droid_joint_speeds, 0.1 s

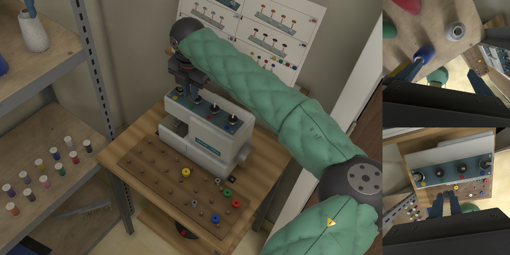R joints 110 53 -110 88 97 -85 72, 872 -433 1006, 7 -5 -100, -63 -77 0, 16. L joints 120 14 -104 64 -62 97 -132, 902 -9 1260, 0 0 -100, 0 -100 0, 110. Torso joints 584. Camera 178 -373 1715, 63 -6 -78, -7 -100 2

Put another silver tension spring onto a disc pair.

[-0.12, -0.10, 0.04, -0.31, -0.01, 0.04, -0.20, 0.91, 0.00, 0.00, 0.00, 0.01, 0.00, 0.00, 0.01, 0.00, 0.000]
